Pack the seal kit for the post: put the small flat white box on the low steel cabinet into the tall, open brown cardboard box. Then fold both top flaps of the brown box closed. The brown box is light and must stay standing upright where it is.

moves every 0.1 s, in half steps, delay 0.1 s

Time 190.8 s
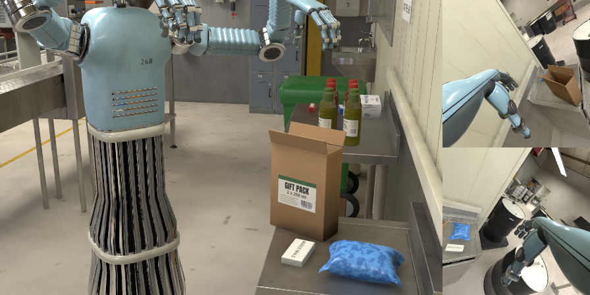C518 R477527533500600500552500415108t516523626i525655627m507655627r489656622l472656603e388513563 L562543624500600500448500586108t516477626i525345627m507345627r489344622l472344603e541553707

hold
Ri499500500m500498500
Ri497500500m499478502r500488503l500497502
Ri494500500m498444491r499453501l502470515
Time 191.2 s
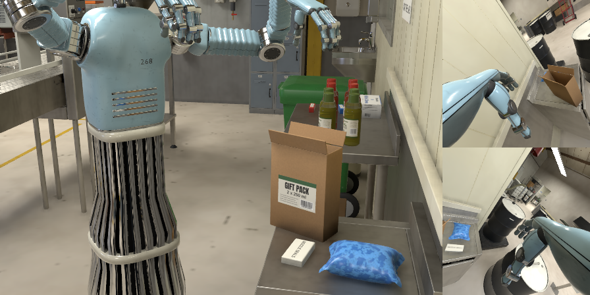C518 R477527533500600500552500415108t516523626i524655627m506649628r489653623l472655604e388513563 L562543624500600500448500586108t516477626i525345627m507345627r489344622l472344603e541553707

Ri493500500m500428471r500421477l507429508
Rm502442455r502426450l509414472
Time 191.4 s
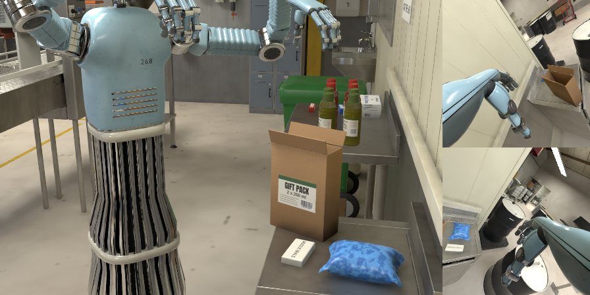C518 R477527533500600500552500414087t516523626i519655627m505598617r488605621l475620618e387513563 L562543624500600500448500586108t516477626i525345627m507345627r489344622l472344603e541553707

Ri497500500r501459453l504442448
R500500500r501488474l502479459
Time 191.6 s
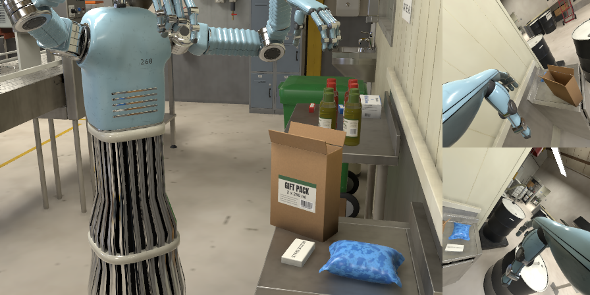C518 R476527533500600500552500414075t516522626i517655627m507571587r489565580l479563584e387513563 L562543624500600500448500586108t516477626i525345627m507345627r489344622l472344603e541553707

Rm500497495r501498493l500498480
Rm500499498r501499497
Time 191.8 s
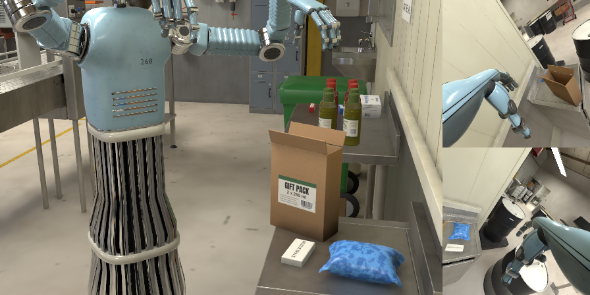C518 R477527533500600500552500414072t516523627i516655627m507569583r490564574l479561568e388513563 L563544624500600500448500586108t516477626i525345627m507345627r489344622l472344603e541553707

Rl501500495
R499502501 L497502500
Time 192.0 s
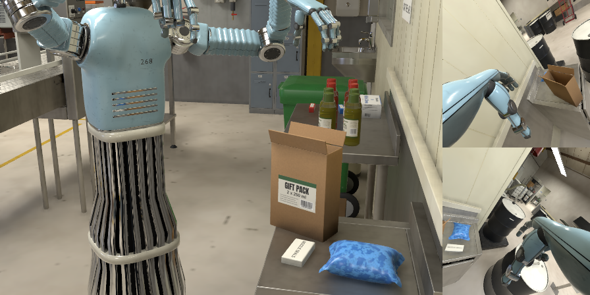C518 R477527533500600500552500415072t516523626i516655627m507569582r490563572l479561564e388513563 L563544624500600500448500586108t516477626i525345627m507345627r489344622l472344603e541553707

R499508501e497506500 L497508500e500506503
R499516499l501500499e497514500 L500516500e500514503
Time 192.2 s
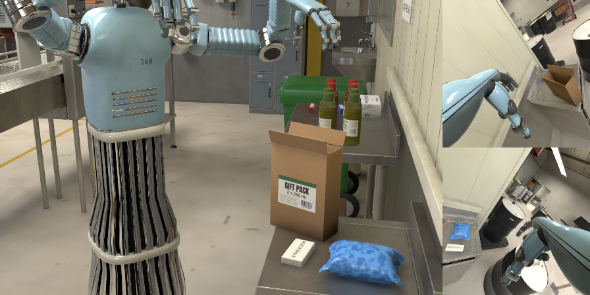C518 R477528533500600500552500415073t516523626i516655627m507569582r491563572l479561563e387514563 L562544624500600500448500586108t516477626i525345627m507345627r489344622l472344603e541554707

R499524499e500522500 L500522500e500520503
R500528500e500528500 L500528500e501526501
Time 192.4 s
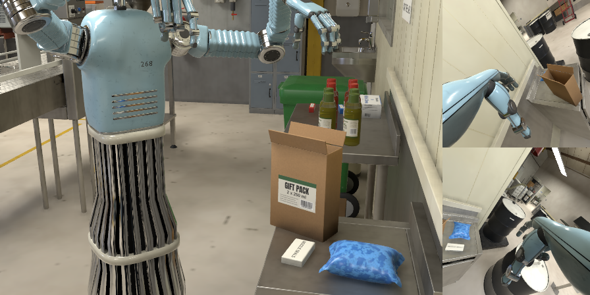C518 R477530532500600500552500415073t516523626i516655627m507569582r491563572l479561563e387516563 L562547624500600500448500586108t516477626i525345627m507345627r489344622l472344603e541556708

R500534500e500534497 L500536500e501534501
R500542500e499538496 L500542500e500540503
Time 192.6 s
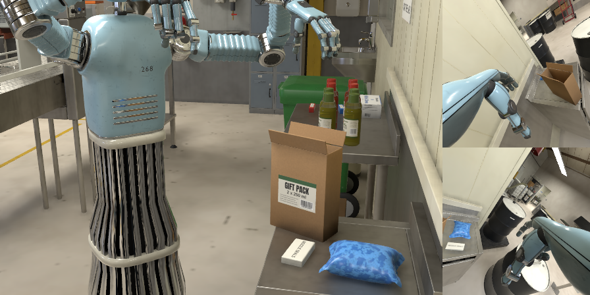C518 R477534532500600500552500415073t516523626i516655627m507569582r491563572l479561563e387520563 L563551624500600500448500586108t516477626i525345627m507345627r489344622l472344603e541560708

R499550501e496542496 L500548500e500544503
R499552501e497546494 L500552500e500548503
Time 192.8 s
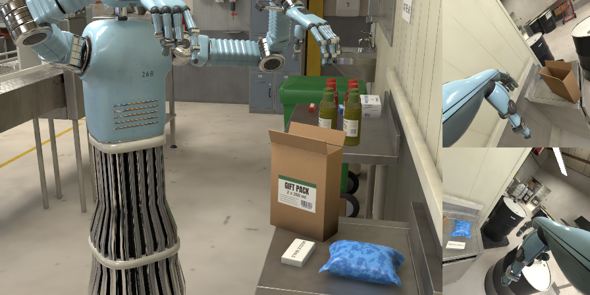C518 R477540532500600500552500415073t516523626i516655627m507569582r491563572l479561563e387524562 L563557624500600500448500586108t516477626i525345627m507345627r489344622l472344603e541565708

R499546499e500544494 L499546499e500546500
R499538499e501536496 L499538499e501538499
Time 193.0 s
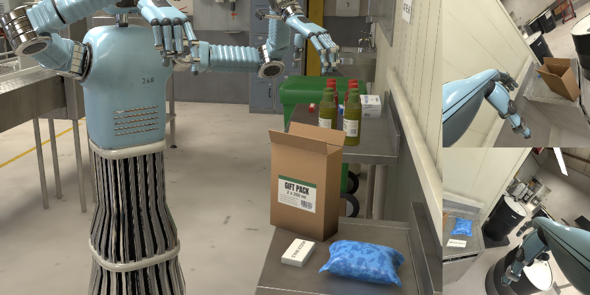C518 R477545532500600500552500414073t516523626i516655627m507569582r491563572l479561563e387529562 L563562624500600500448500586108t516477626i525345627m507345627r489344622l472344603e541570708

R500536500e500534497 L499536501e501536499
R500538500e501538496 L499538501e501538499
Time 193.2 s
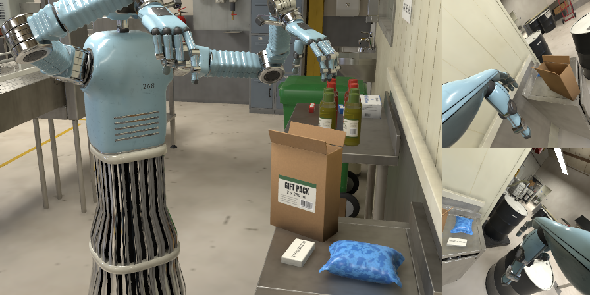C518 R477549532500600500552500415073t516523626i516655627m507569582r491563572l479561563e387533561 L563566624500600500448500586108t516477626i525345627m507345627r489344622l472344603e541574708

R500538500e503540494 L500538500e501538499
R500536500e501536496 L500536500e503534497
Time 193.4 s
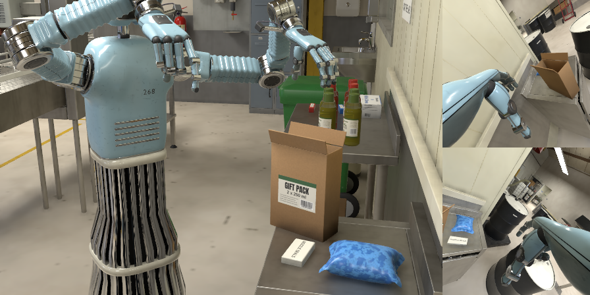C518 R477554532500600500552500415073t516523626i516655627m507569582r491563572l479561563e387538561 L563570624500600500448500586108t516477626i525345627m506345627r489344622l472344603e542579708

R499540501e501538496 L500538500e503538497
R499544501e502544493 L500542500e503542497
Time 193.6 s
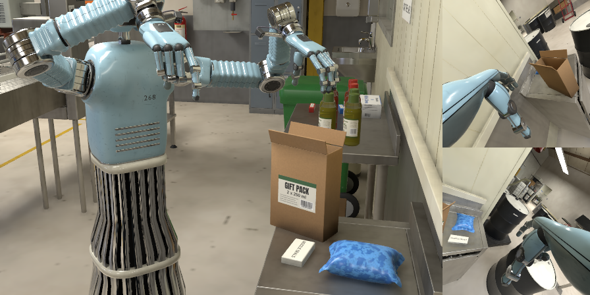C518 R477558532500600500552500414073t516523626i516655627m507569582r491563572l479561563e387542560 L563575624500600500448500585108t516477626i525345627m507345627r489344622l472344603e542583708

R499542499e502542493 L500542500e503542497
R499542499501500501500e502542493 L499542499501500501500e503544497
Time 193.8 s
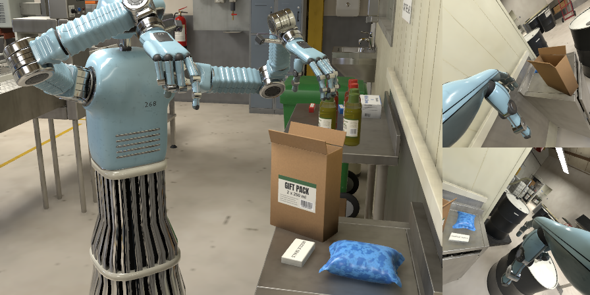C518 R477563532500600500552500414073t516523626i516655627m507569582r491563572l479561563e387547559 L563579624500600500448500585108t516477626i525345627m506345627r489344622l472344603e542588708

R500540500e503542492 L497540500e504542496
R500538500e503540492 L500538500e503542497
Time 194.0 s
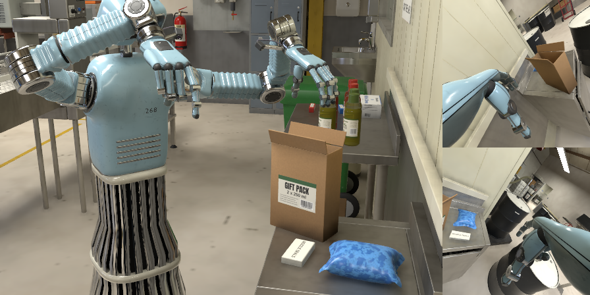C518 R477568532499600501552501414073t516523626i516655627m507569582r491563572l479561563e387551558 L563584624499600500448499585108t516477626i525345627m507345627r489344622l472344603e543593707

R500534500e502536493 L500536500e503538497
R500534500e502536493 L499536501e503538497
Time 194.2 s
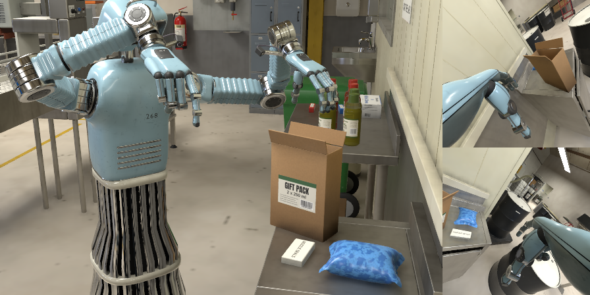C518 R477572532499600501552501415073t516523626i516655627m507569582r491563572l479561563e387555558 L563588624499600500448499585108t516477626i525345627m507345627r489344622l472344603e543597707

R500538500e502538493 L499538501e503540497
R500540500e500540492 L500538500e504540496
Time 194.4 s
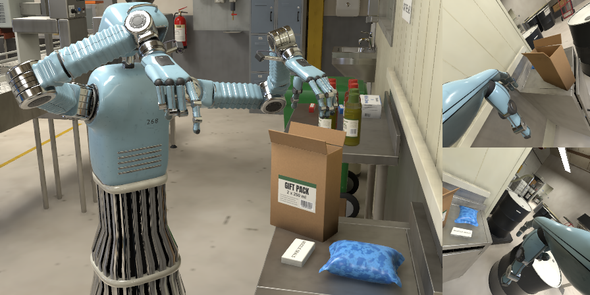C518 R477576532499600501552501415073t516523626i516655627m507569582r491563572l479561563e387560557 L563592624499600500448499585108t516477626i525345627m507345627r489344622l472344603e543602707

R500542500e502544490 L500540500e504544496
R500542500e502546490 L500544500e504546496
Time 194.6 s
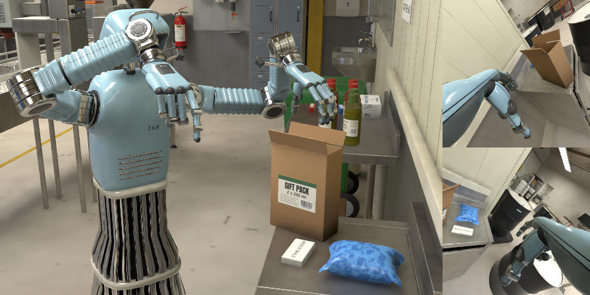C518 R477581532499600501552501414073t516523626i516655627m507569582r491563572l479561563e388564556 L563597624499600501448499585108t516477626i525345627m507345627r489344622l472344603e544606706

R500544500e502546490 L499546499e504548496
R500544500e503546489 L499544499e504548493
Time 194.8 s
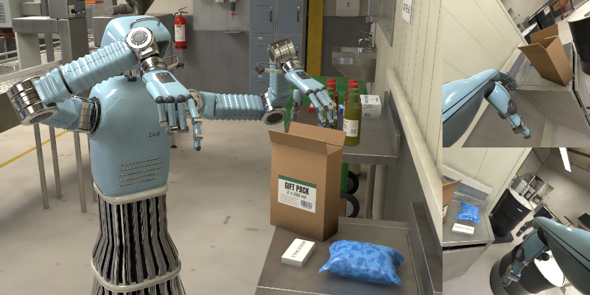C518 R477585532500600500552501414073t516523626i516655627m507569582r491563572l479561563e388569555 L563602624499600501448499585108t516477626i525345627m507345627r489344622l472344603e544612706

R497544500e503546489 L500542500e504546493
R497542500e503544489 L500540500e504546493
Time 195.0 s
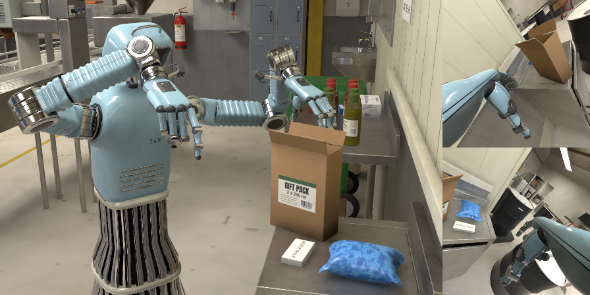C518 R477590532499600500552501414073t516523626i516655627m507569582r491563572l479561563e388575553 L563607624499600500448499585108t516477626i525345627m507345627r489344622l472344603e544617705

R500536500e503540489 L499536501e504542493
R500532500e504536490 L500534500e504536496
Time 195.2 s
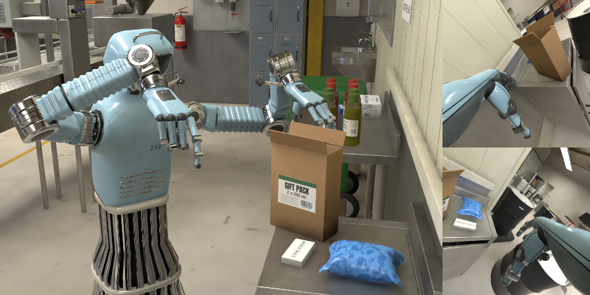C518 R477594532500600500552501414073t516523626i516655627m507569582r491563572l479561563e388579552 L563611624499600500448499585108t516477626i525345627m507345627r489344622l472344603e545622704

R499538501e503540489 L500538500e504540496
R499540501e503540489 L500538500e504542493
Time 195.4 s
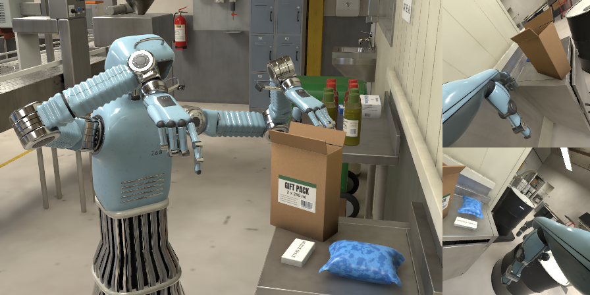C518 R477599532499600500552501414073t516523626i516655627m507569582r491563572l479561563e389583551 L563615624500600500448499585108t516477626i525345627m507345627r489344622l472344603e545626704

R500536500e503536489 L499536501e504540493
R499532501e504538490 L499534501e504540493
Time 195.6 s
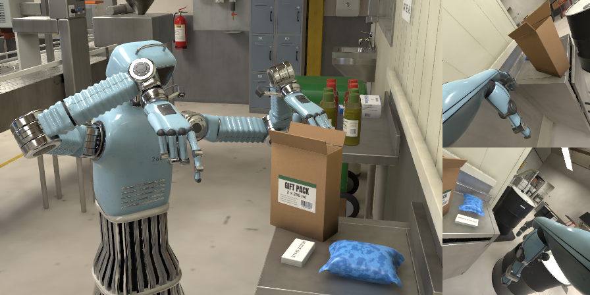C518 R477603532499600500552501415073t516523626i516655627m507569582r491563572l479561563e389587550 L563619624500600500448499585108t516477626i525345627m507345627r489344622l472344603e546631703

R499534501e503538489 L499534501e504540493
R500534500e504536490 L500532500e504538493
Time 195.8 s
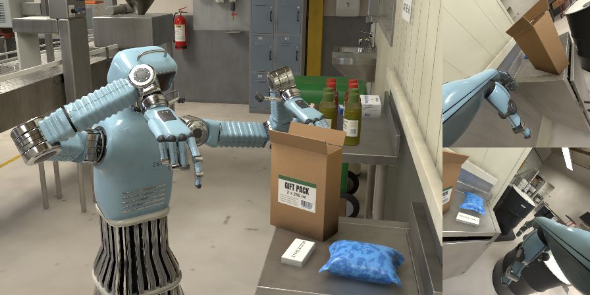C518 R477606532500600501552501414073t516523626i516655627m507569582r491563572l479561563e389592549 L563623624500600500448499585108t516477626i525345627m507345627r489344622l472344603e546636702

R499532501e504534490 L499532501e506536494
R499530501e506538489 L499532501e507538493
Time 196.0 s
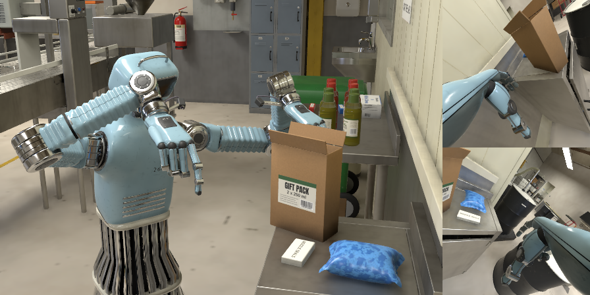C518 R477610532500600500552501414073t516523626i516655627m507569582r491563572l479561563e390595547 L563626624500600500448499585108t516477626i525345627m507345627r489344622l472344603e547640702

R499528501e509540486 L499530501e509538492
R499522501e507532490 L499522501e506530492
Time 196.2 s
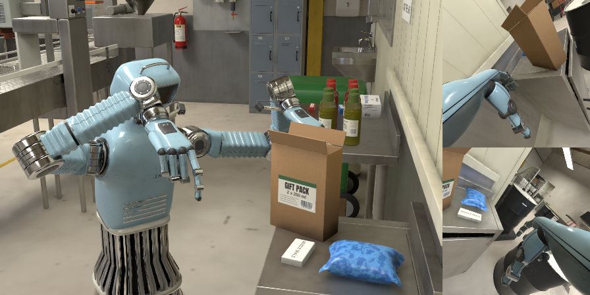C518 R477613532499600501552501414073t516523626i516655627m507569582r491563572l479561563e391600546 L563630624499600500448499586108t516477626i525345627m507345627r489344622l472344603e548644701

R499516504e504522493 L499514501500500500500e504520496
R499508504499500499500e500510497 L499508501499500499500
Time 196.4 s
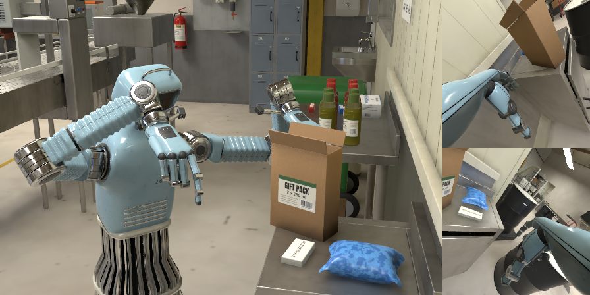C518 R477615533500600500552501415073t516523626i516655627m507569582r491563572l479561563e391602545 L562632624500600500448500586108t516477626i525345627m507345627r489344622l472344603e548646700

Re497508497
L499500501
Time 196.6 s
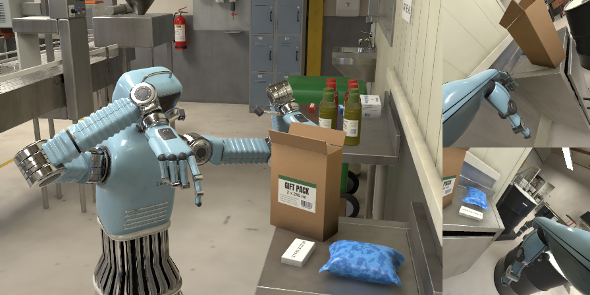C518 R477615533500600500552500415073t516523626i516655627m507569582r491563572l479561563e391603545 L563632624500600500448500585108t516477626i525345627m507345627r489344622l472344603e548647700

hold
R500502500
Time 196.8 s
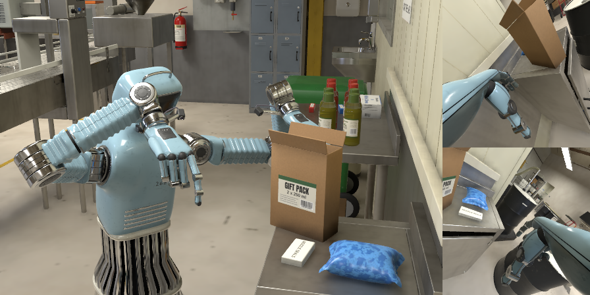C518 R477615533500600500552500414073t516523626i516655627m507569582r491563572l479561563e391603545 L562632625500600500448500585108t516477626i525345627m507345627r489344622l472344603e548647700

hold
R504500496t500507500i500492500
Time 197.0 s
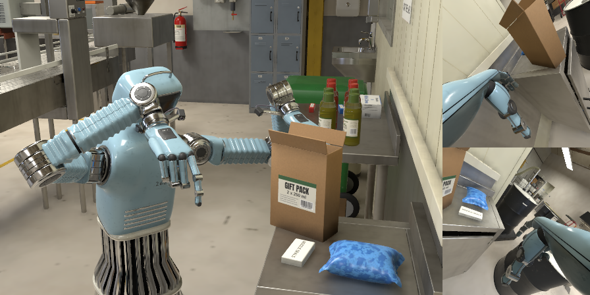C518 R477615533500600500552500414073t516523626i516655627m507569582r491563572l479561563e391603545 L562632625500600500448500585108t516477626i525345627m507345627r489344622l472344603e548647700

R527502482503494497500t500509502i500488500
R553504468507488493500t500511501i500488500
